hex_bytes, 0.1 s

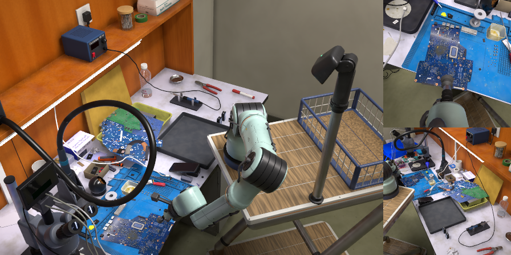R -142 1255 1010, -61 77 18, 1 -22 98, 40. Camera 1356, -1 63 78, 100 2 0

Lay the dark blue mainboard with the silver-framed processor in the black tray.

79581F86185A78B749000
